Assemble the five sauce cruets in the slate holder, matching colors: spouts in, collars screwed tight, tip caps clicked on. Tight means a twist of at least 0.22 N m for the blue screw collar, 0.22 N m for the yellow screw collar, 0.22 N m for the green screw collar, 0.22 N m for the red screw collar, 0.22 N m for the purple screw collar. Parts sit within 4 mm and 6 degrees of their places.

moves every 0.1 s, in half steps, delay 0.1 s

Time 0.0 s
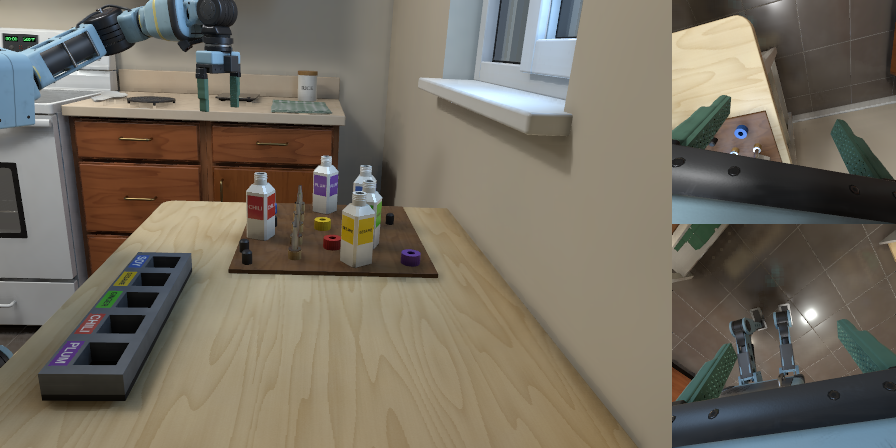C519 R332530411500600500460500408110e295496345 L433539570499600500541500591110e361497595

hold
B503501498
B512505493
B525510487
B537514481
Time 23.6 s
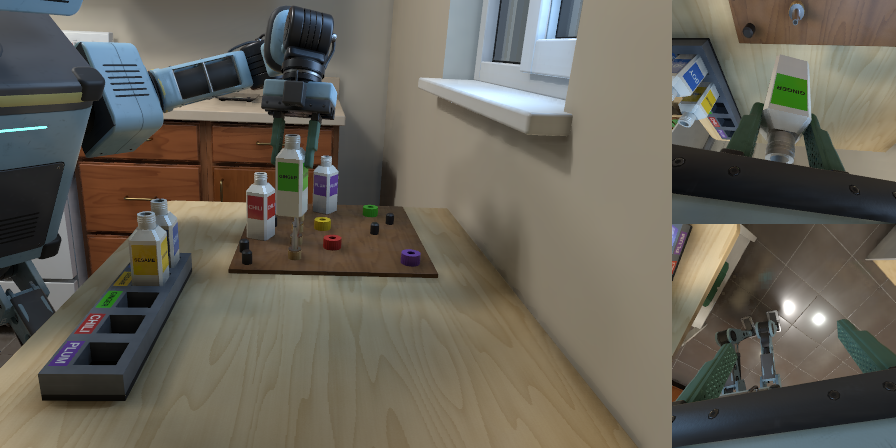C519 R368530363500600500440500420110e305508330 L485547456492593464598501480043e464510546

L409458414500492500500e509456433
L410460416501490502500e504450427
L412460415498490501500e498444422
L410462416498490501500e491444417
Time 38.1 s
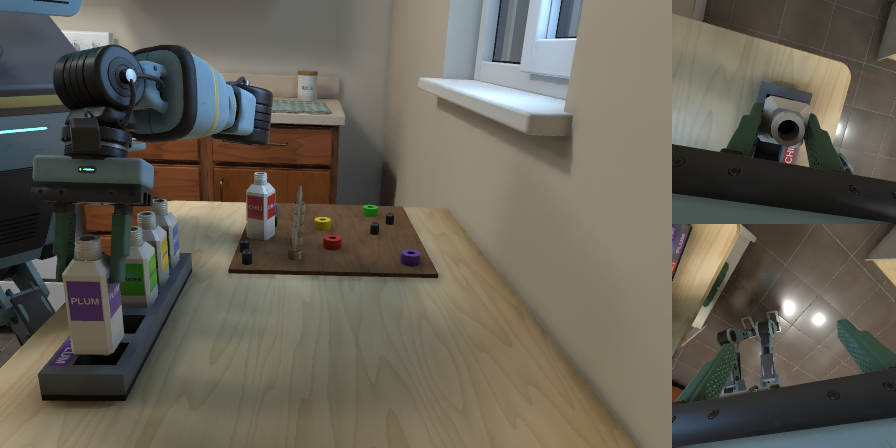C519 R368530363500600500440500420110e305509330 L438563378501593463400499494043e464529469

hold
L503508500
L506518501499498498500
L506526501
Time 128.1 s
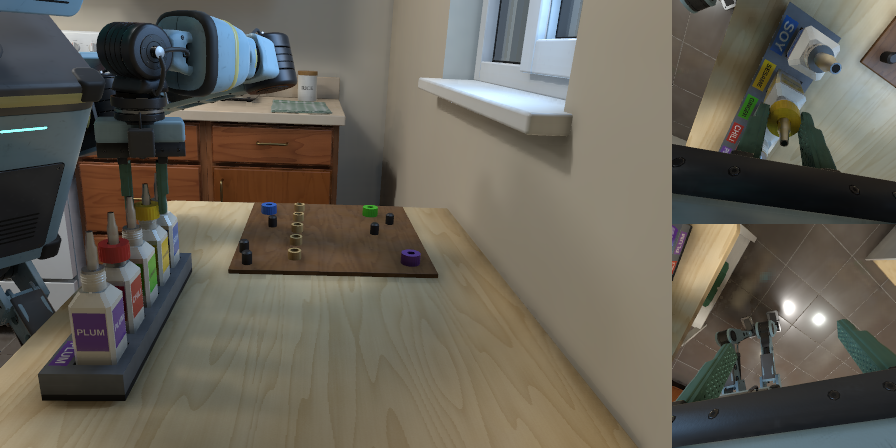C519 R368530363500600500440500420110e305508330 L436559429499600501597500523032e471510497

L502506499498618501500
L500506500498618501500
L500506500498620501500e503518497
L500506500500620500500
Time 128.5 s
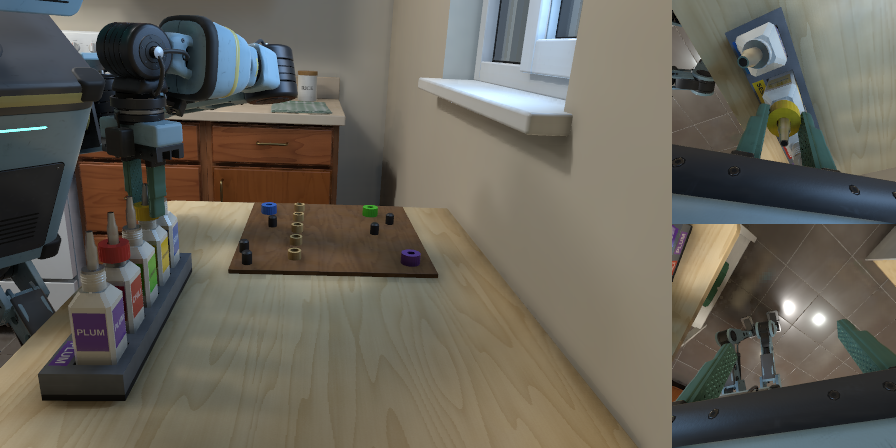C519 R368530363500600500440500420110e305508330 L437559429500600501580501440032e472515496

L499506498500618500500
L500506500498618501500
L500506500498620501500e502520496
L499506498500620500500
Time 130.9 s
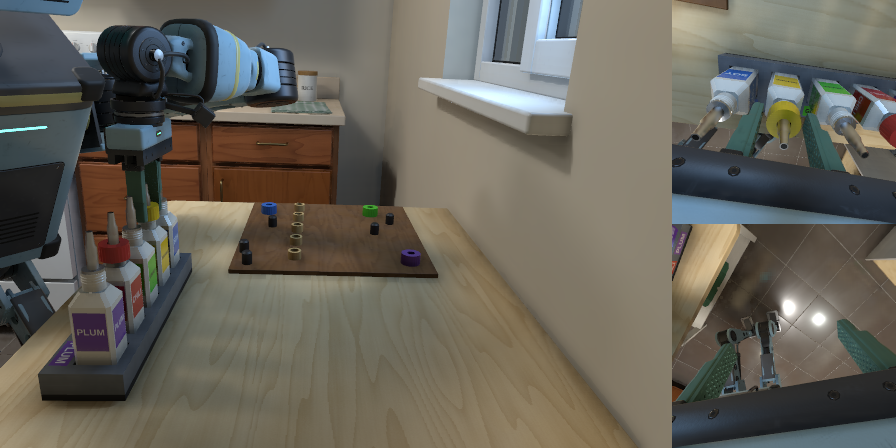C519 R368530363500600500440500420110e305508330 L437560428500600500508500400044e472515496

L500500500502382499500
L500500500502382499500e494476502
L498500501501388502500
L498498501500392500500
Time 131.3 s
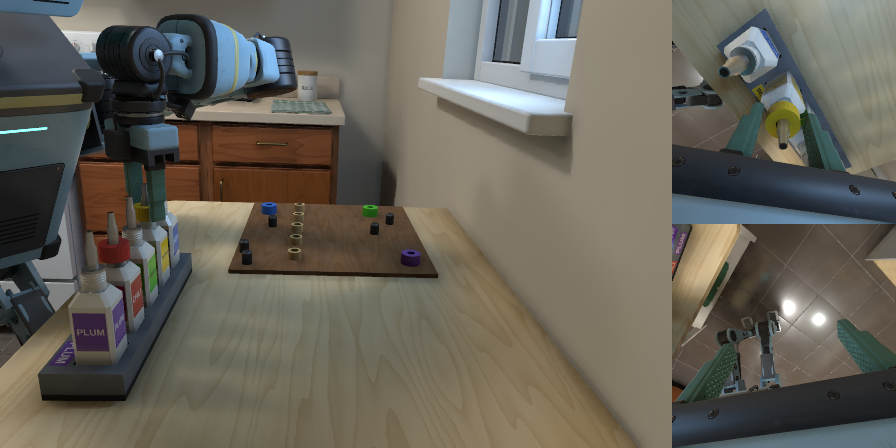C519 R368530363500600500440500420110e305508330 L437560428500600501582501443044e471510497

L500500500500390500500
L500498500500386500500
L500500500500384500500
L500500500500382500500e494478505
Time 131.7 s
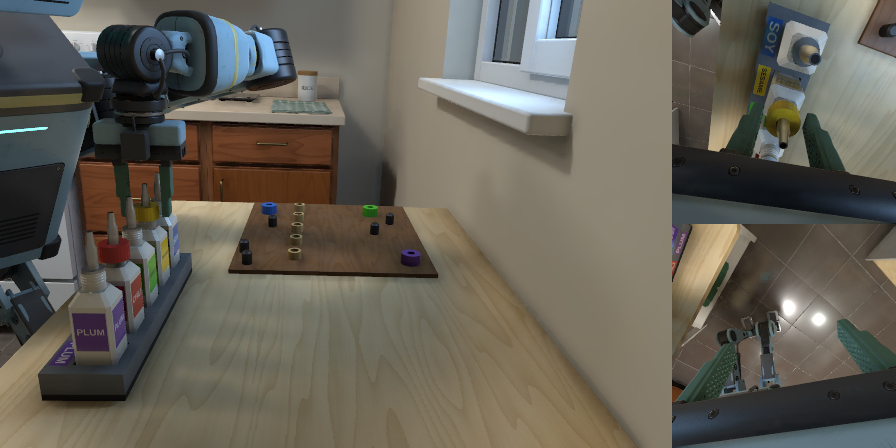C519 R368530363500600500440500420110e305508330 L437560429500600501597500522044e470507498

L500500500500382500500
L499498498498382501500e491474505
L499500498500384503500
L500498500501384502500
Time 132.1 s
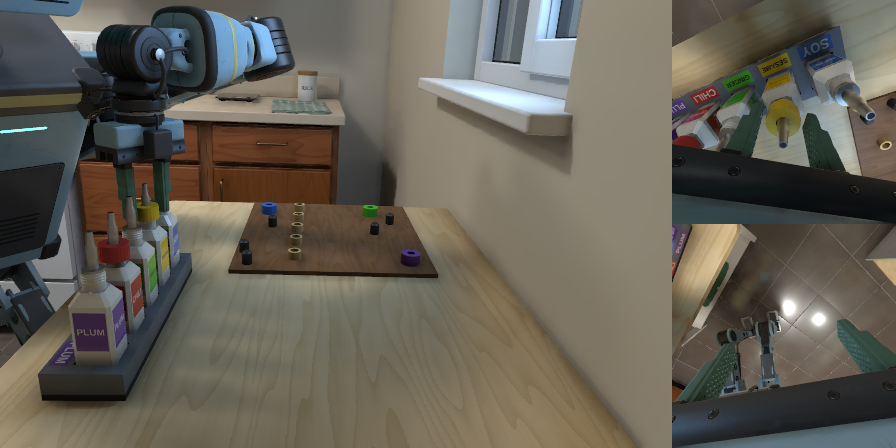C519 R368530363500600500440500420110e305508330 L436560429500600500554500584044e469502498

L500500500500384500500e488472502
L500500500500388500500
L500498500500424500500
L502500499500470500500
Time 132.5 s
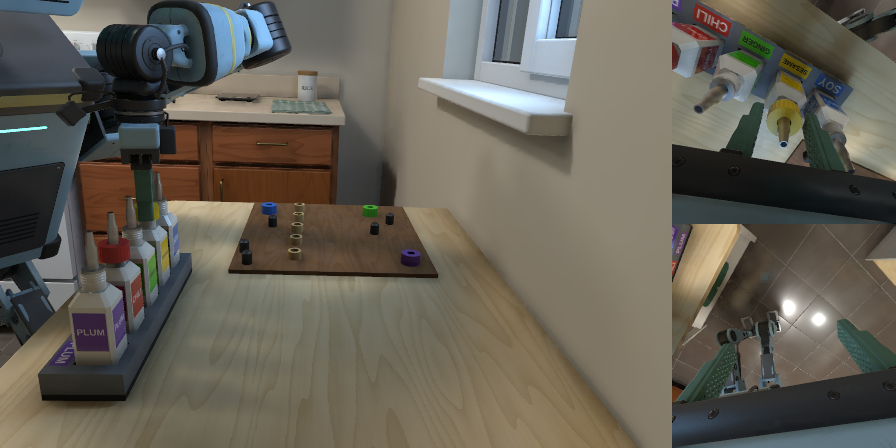C519 R368530363500600500440500420110e305508330 L436560428499600500470500595044e467497499

hold
hold
L500500500500500500475
hold
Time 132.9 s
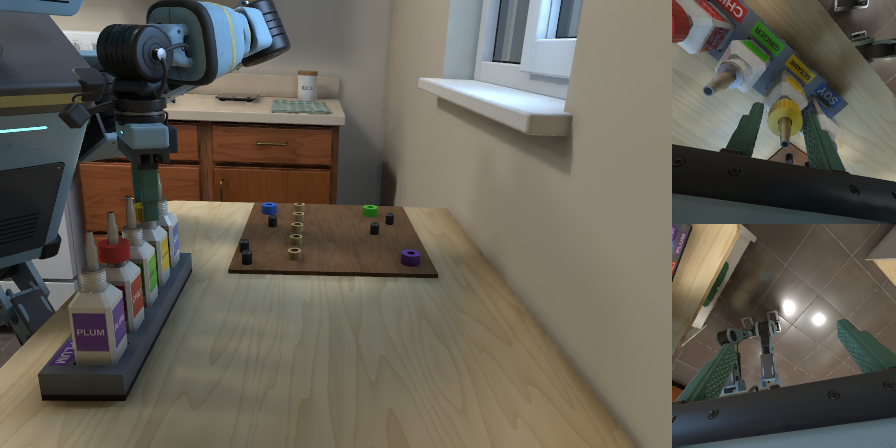C519 R368530363500600500440500420110e305508330 L437560428499600500449500586044e466496499

hold
hold
L500500500500504500500
L500500500500540500500e502504499
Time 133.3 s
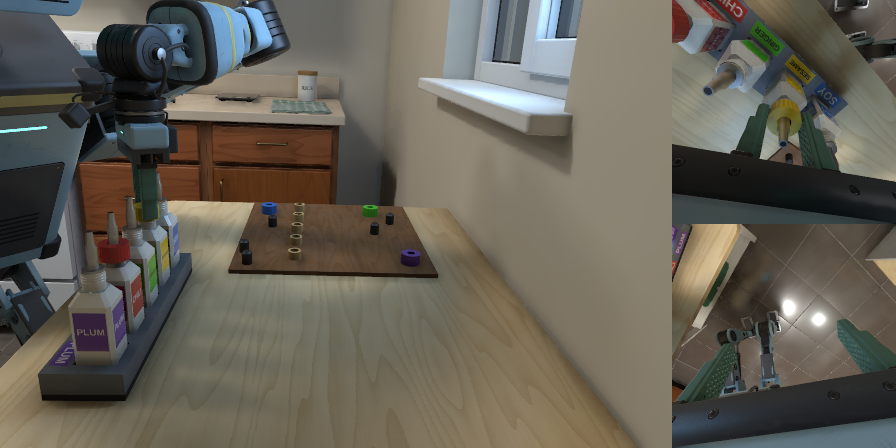C519 R368530363500600500440500420110e305508330 L436560428499600500448500586033e466496499

L500500500500584500500
L500500500500608500500
L499500498500616500500e510526497
L499500498500618500500
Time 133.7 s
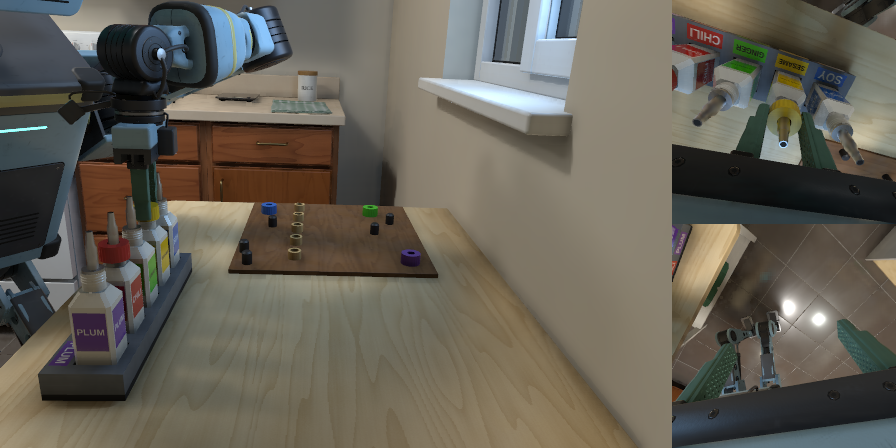C519 R368530363500600500440500420110e305508330 L436560428499600500498500600033e468500499

L499500498500618500500e507520496
L500500500500618500500
L499500498497616500500
L499502498497616500500e506524495
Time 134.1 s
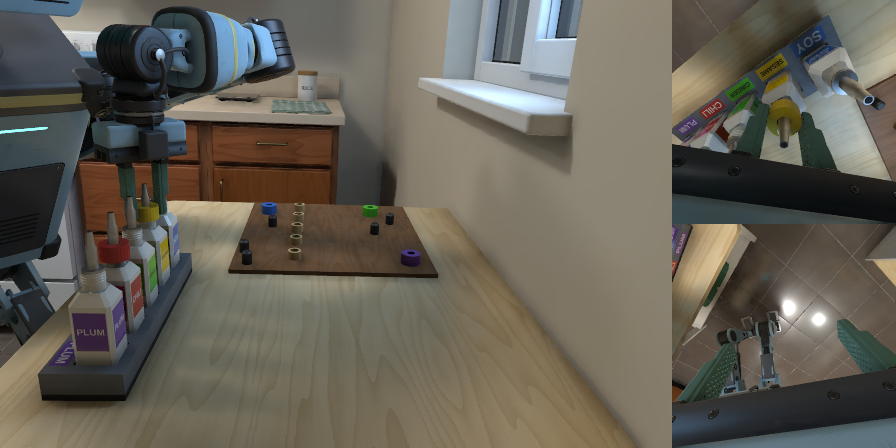C519 R368530363500600500440500420110e305508330 L436560428499600501569500572033e469505498

L499502498500618500500
L499502498500618500500e506518498
L499502498498618501500
L498502501498618501500
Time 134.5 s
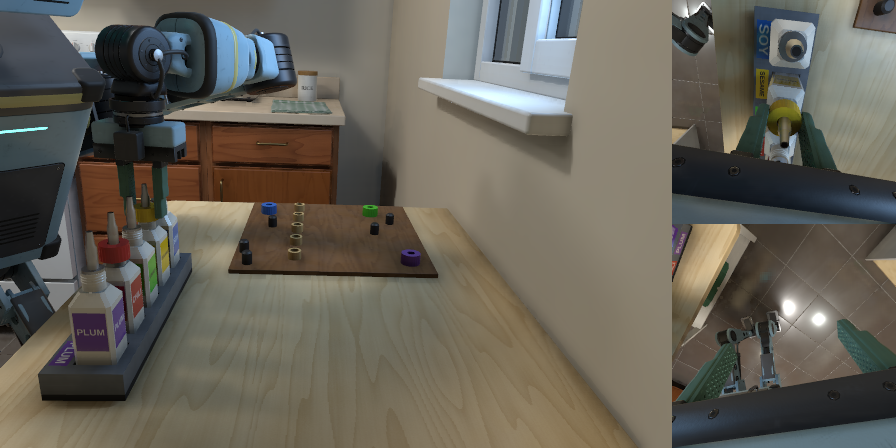C519 R368530363500600500440500420110e305508330 L436560428499600501600501493033e471510496

L498502501499618498500e503520495
L498502501499618498500
L500502500500618500500e503516497
L500502500500616500500
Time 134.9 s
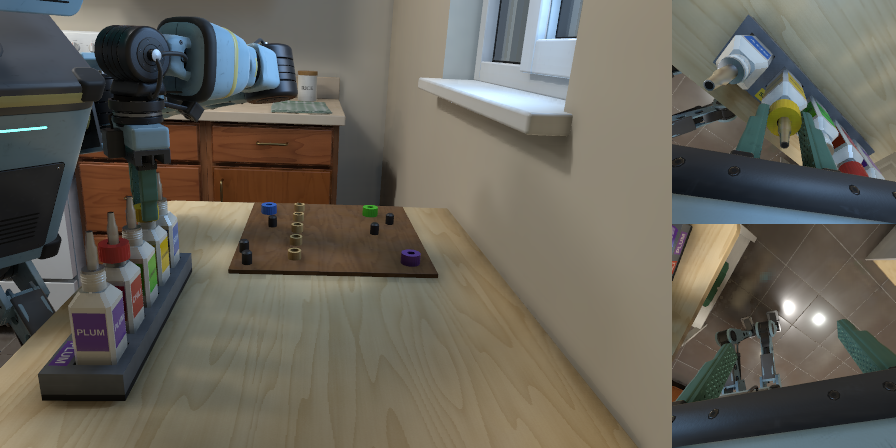C519 R368530363500600500440500420110e305508330 L436560428500600501557501418033e472514496

L500502500498616501500
L500502500498618501500e503518497
L500502500497618500500
L500502500497616500500
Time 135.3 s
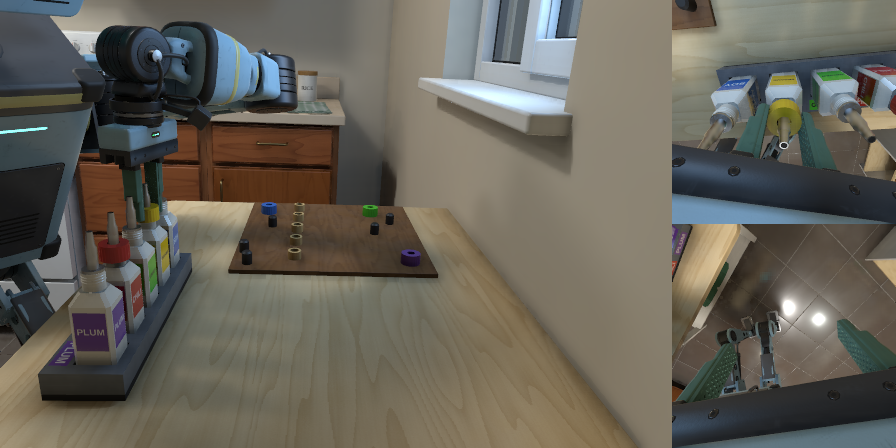C519 R368530363500600500440500420110e305508330 L436560428500600501474501404033e472518495

L499502498497612500500e502514499
L499502498498576501500
L499502498498532501500
hold
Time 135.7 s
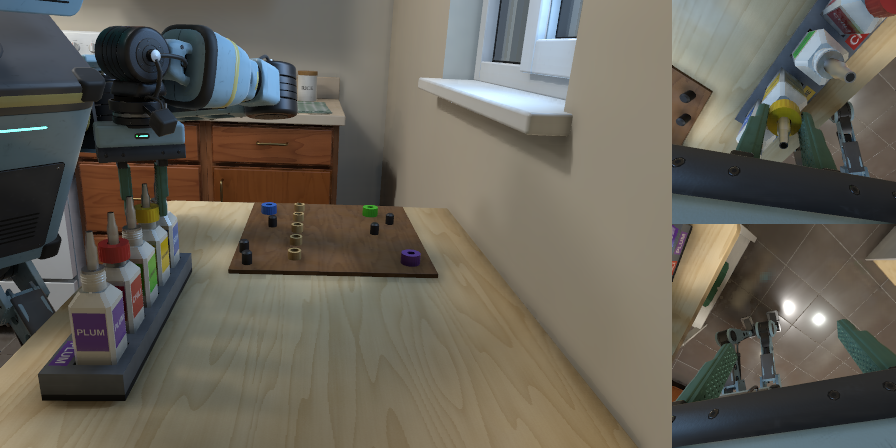C519 R368530363500600500440500420110e305508330 L436560429500600501409501458032e473521494

hold
L499502498498498501511
hold
hold
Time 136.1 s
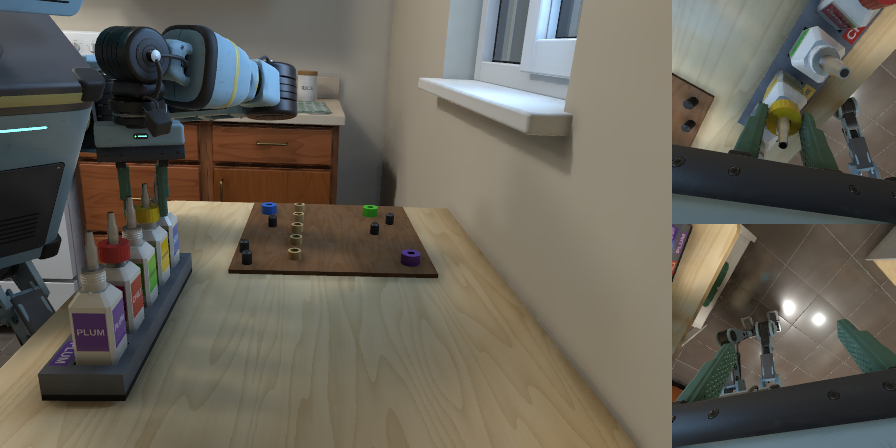C519 R368530363500600500440500420110e305508330 L436561428500600500408500461042e473521494

hold
L501500502500496500500
L500500500500460500500
L500500500500414500500
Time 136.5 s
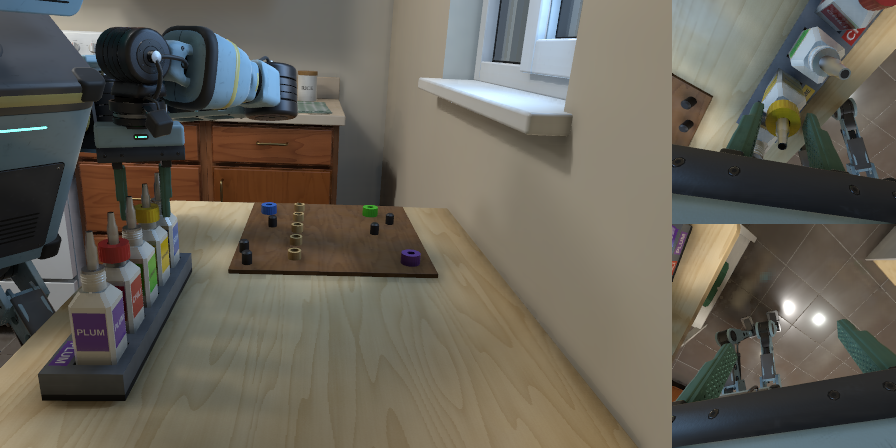C519 R368530363500600500440500420110e305508330 L436561428500600500409500459043e473521494

L499498498500390500500e498480501
L500498500501384502500
L500500500501382502500
L500500500501382502500e497482503
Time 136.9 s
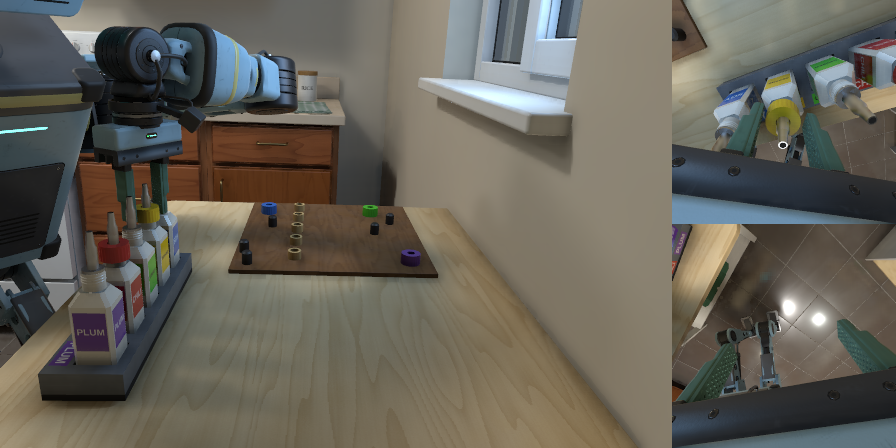C519 R368530363500600500440500420110e305508330 L436561428500600500460500408043e472519495

L499500498500384500500
L499500498502384499500e497474505
L500500500503382500500
L502498499500382500500
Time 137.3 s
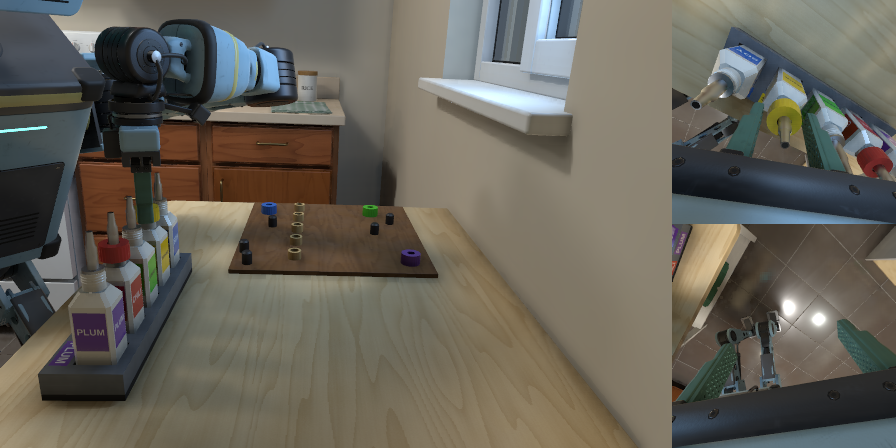C519 R368530363500600500440500420110e305508330 L436561428500600501546501411043e472514496

L502500499500384500500e497482505
L500500500500384500500
L500500500501382502500
L500500500501382502500e495478507
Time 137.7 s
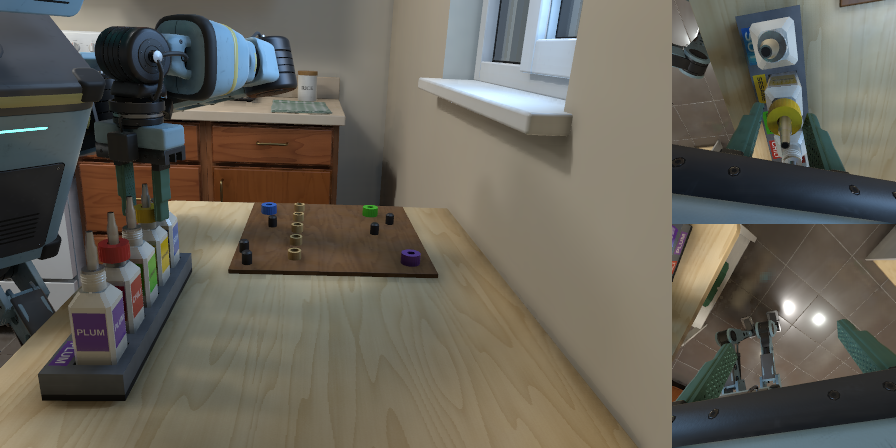C519 R368530363500600500440500420110e305508330 L436561428500600501598500479043e471510496

L501500502500382500500
L500498500500384500500
L500498500500384500500e493476504
L503500500500382500500
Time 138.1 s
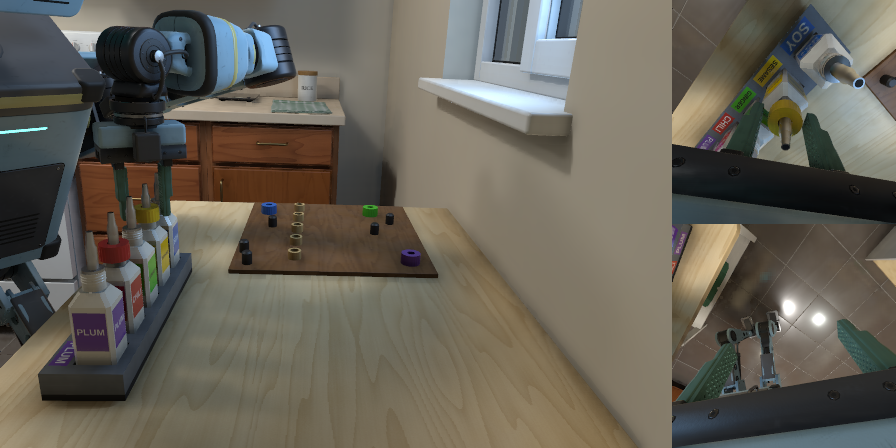C519 R368530363500600500440500420110e305509330 L436561428499600500578500562043e470506497

L501500502500382500500e491474505
L498500501501384502500
L500498500500384500500e488472502
L500500500500386500500
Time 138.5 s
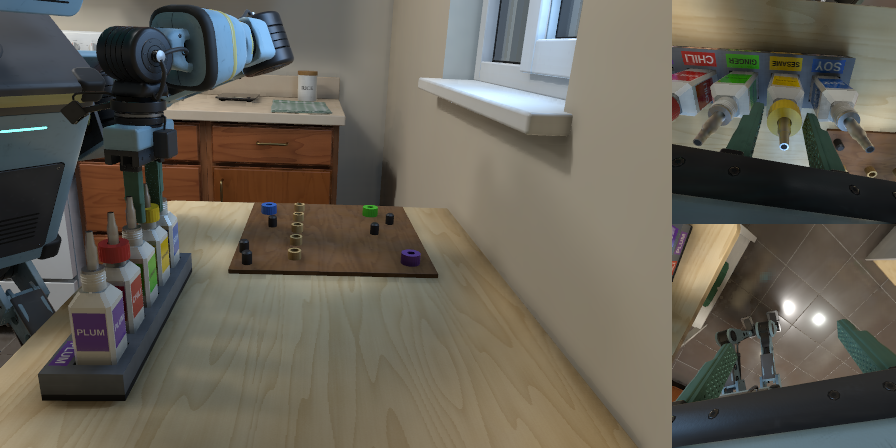C519 R368530363500600500440500420110e305508330 L436561428499600500502500600043e468501498

L498500501500422500500
L500500500500470500500
hold
hold
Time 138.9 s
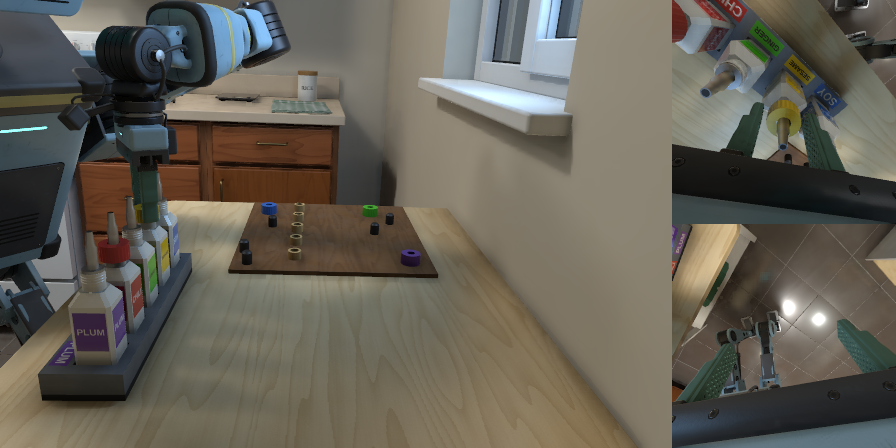C519 R368530363500600500440500420110e305508330 L436561428500600500448500585043e466497499

L500500500500500500475
hold
hold
hold
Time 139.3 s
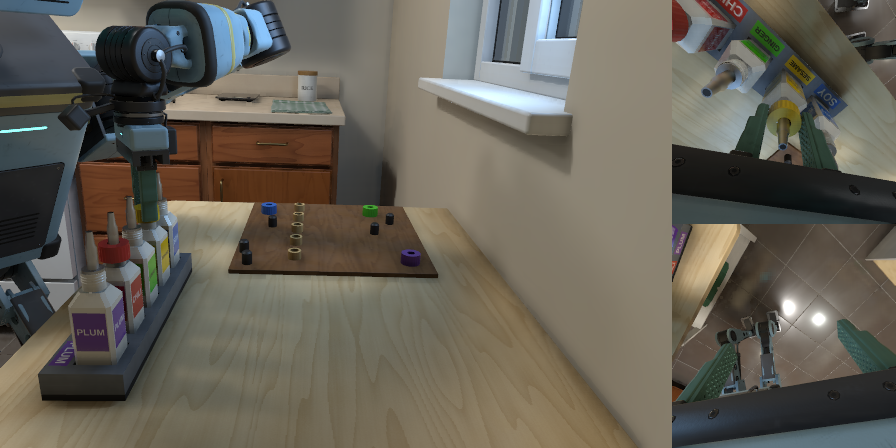C519 R368530363500600500440500420110e305508330 L436560428500600500447500585033e466497499

L500500500500504500500
L500500500500540500500e502504499
L500500500500584500500
L500500500498608501500
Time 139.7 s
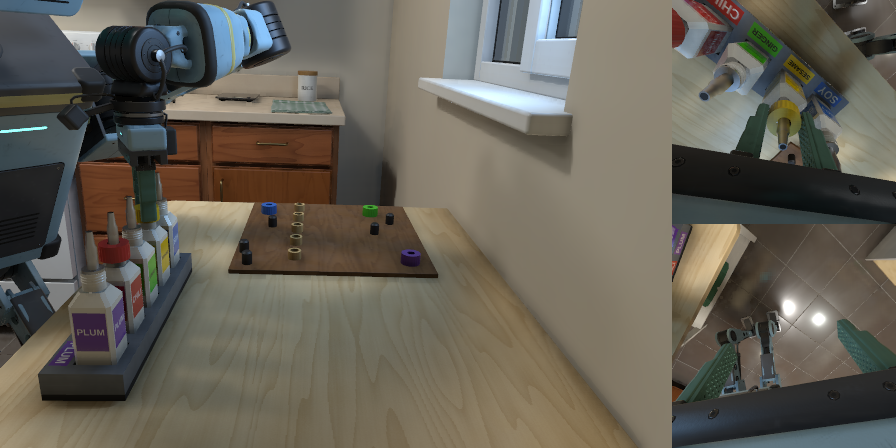C519 R368530363500600500440500420110e305508330 L436561428499600500458500591033e467497499

L500500500498616501500e509524498
L500500500499618498500
L500502500499618498500
L500502500500616500500e507522496
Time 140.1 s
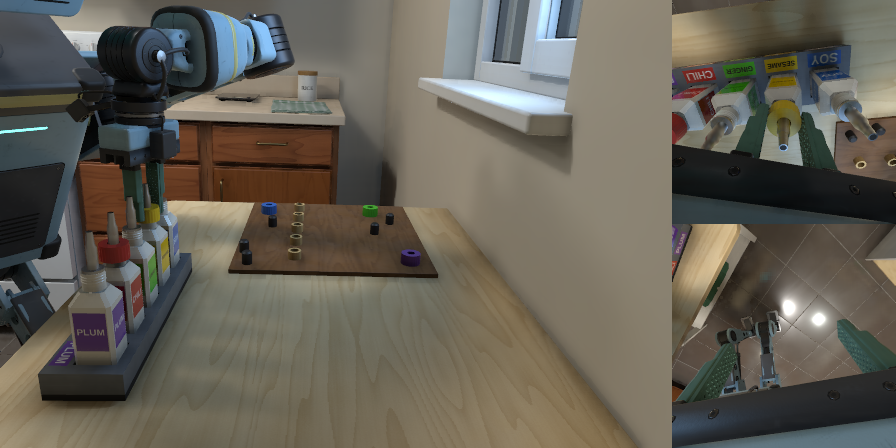C519 R368530363500600500440500420110e305508330 L436561428499600500530500595033e469503498

L500502500500616500500
L500502500498618501500
L500502500498618501500e506522498
L499502498500618500500
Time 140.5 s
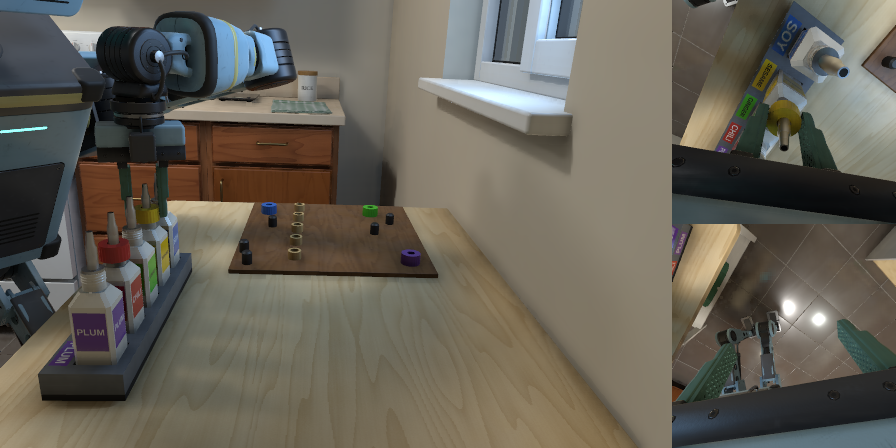C519 R368530363500600500440500420110e305508330 L436561429499600501596501527033e471509497

L499502498500618500500
L500502500498616501500e504518499
L500502500498616501500
L499502498498618501500
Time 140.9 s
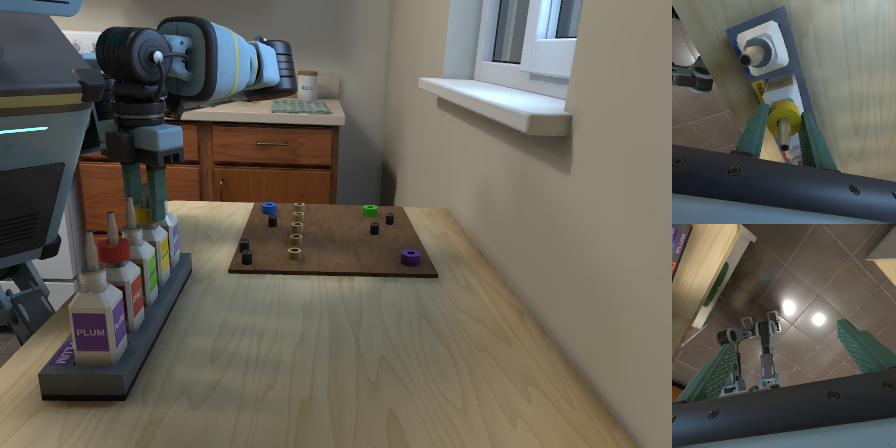C519 R368530363500600500440500420110e305508330 L436561428500600501588501452033e471512496

L499502498500618500500e504516499
L500502500498618501500
L500502500498618501500
L500502500500618500500e502518496
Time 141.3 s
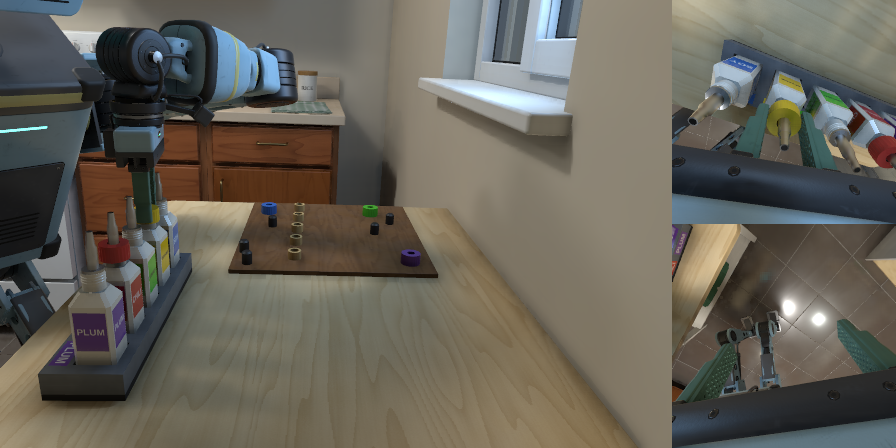C519 R368530363500600500440500420110e305508330 L437561428500600501508501400033e472516496

L499502498499618498500
L498502501498616501500
L500502500498612501500e500512497
L500502500498576501500
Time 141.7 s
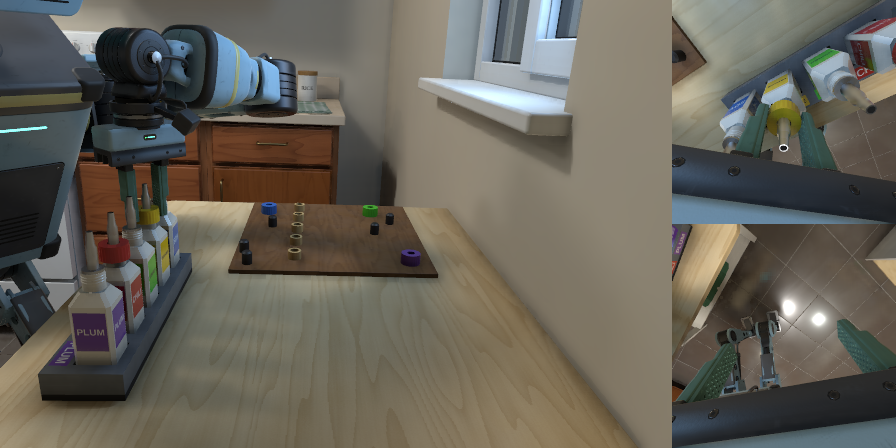C519 R368530363500600500440500420110e305508330 L437561428500600501436501423033e473521494

L500502500500530500500
L500502500500506500500
hold
L500502500498500501511
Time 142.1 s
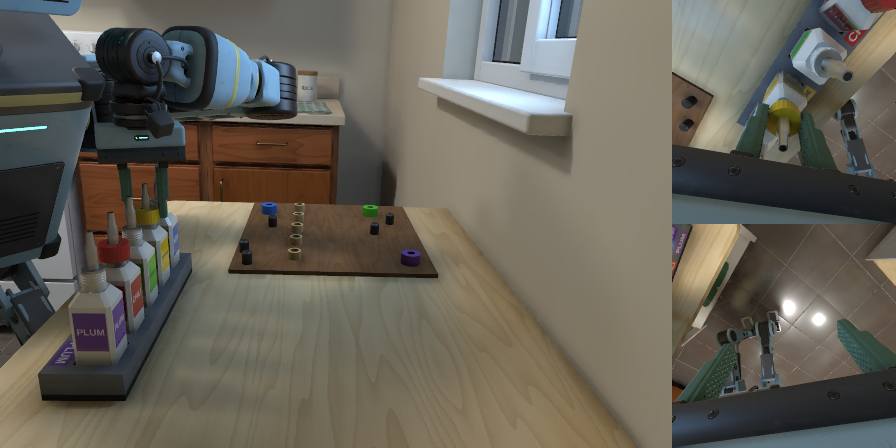C519 R368530363500600500440500420110e305508330 L437561428500600501409501459033e473521494

hold
hold
hold
L500500500500496500500
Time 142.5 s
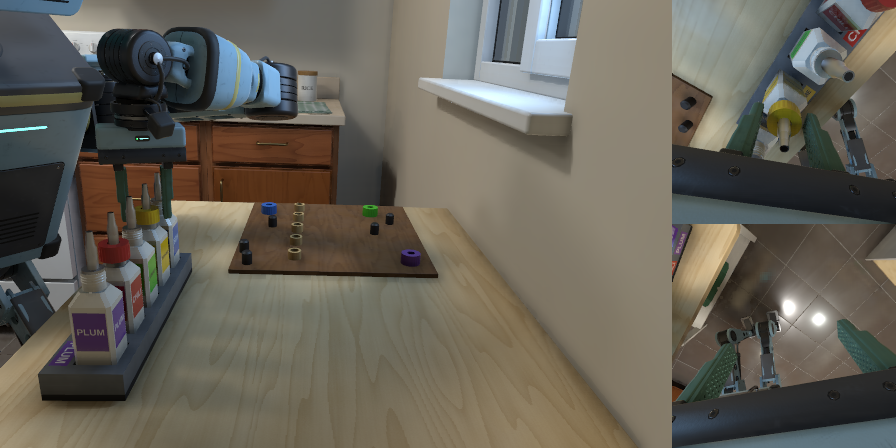C519 R368530363500600500440500420110e305508330 L437561428500600500409500459044e473522495

L500500500500460500500
L500500500500416500500
L500500500501390502500e498482501
L500500500501384502500
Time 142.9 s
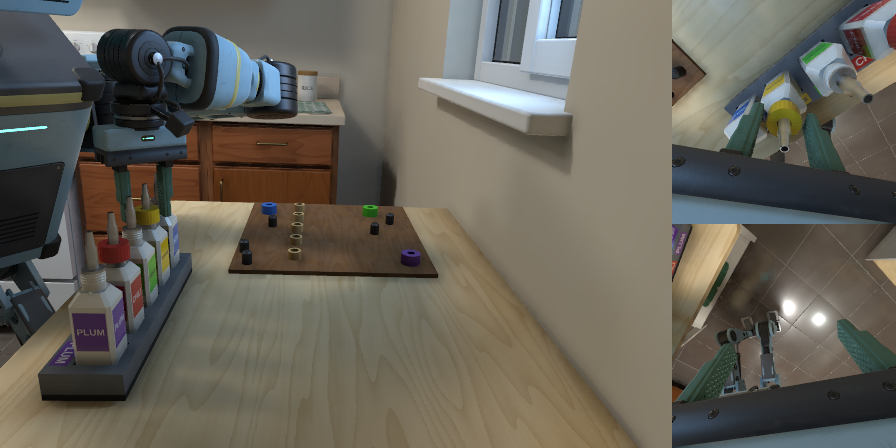C519 R368530363500600500440500420110e305508330 L436561428500600500433500426044e473521495

L500498500502384499500
L500498500502382499500e497478503
L500500500500382500500
L500500500500382500500
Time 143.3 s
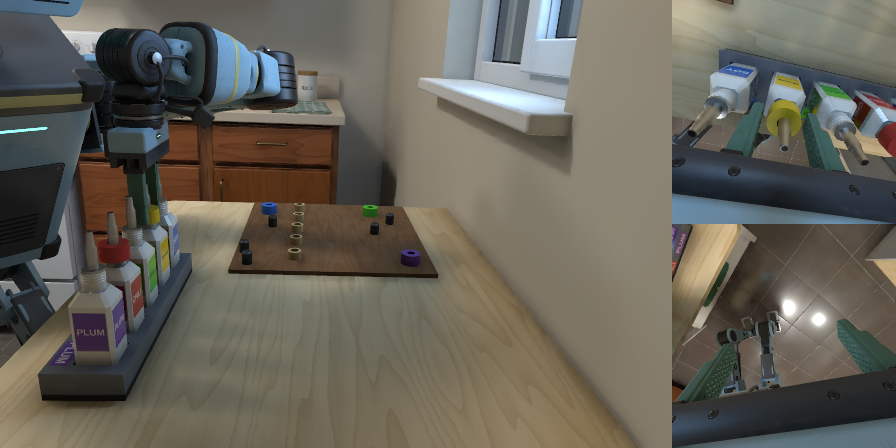C519 R368530363500600500440500420110e305508330 L437561428500600501515501401044e472517495

L498502501501384502500e496482501
L500500500501384502500
L500498500500382500500
L500498500500382500500e494478502
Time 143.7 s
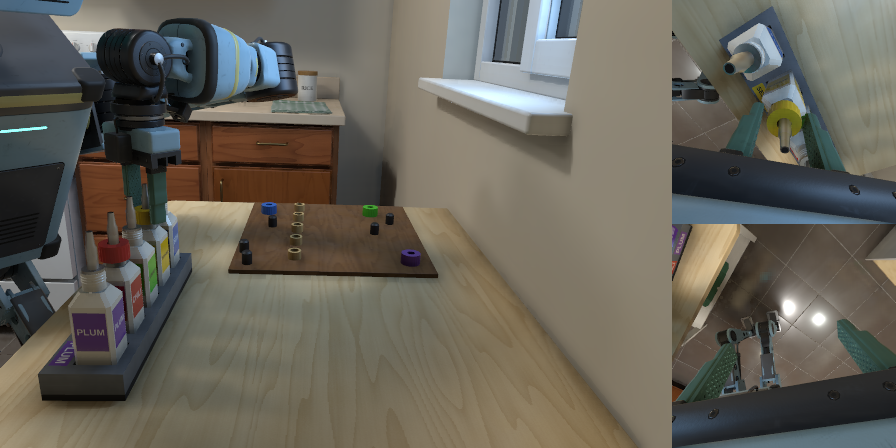C519 R368530363500600500440500420110e305508330 L436561428499600501586501449044e472513496

L500500500500384500500
L500500500500384500500e494476505
L500500500501382502500
L500498500500382500500
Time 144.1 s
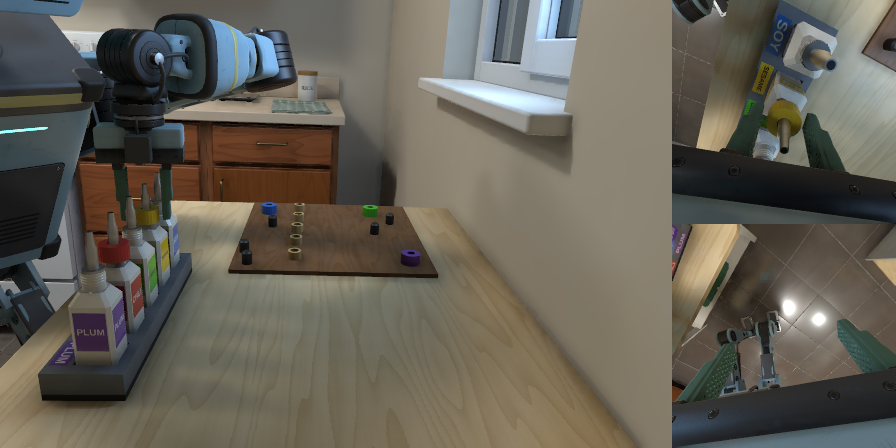C519 R368530363500600500440500420110e305508330 L436561428499600501594500534044e470508497

L500500500500384500500e493476504
L500500500500384500500
L500498500500382500500
L500500500500382500500e491474505
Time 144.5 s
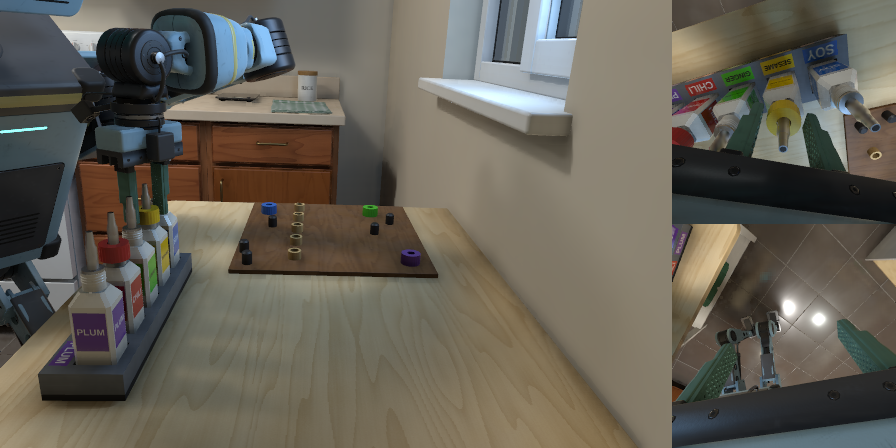C519 R368530363500600500440500420110e305508330 L436561428500600500533500594044e469504498

L500500500500384500500
L499498498498388501500
L500500500498424501500e493482504
L501500502500470500500
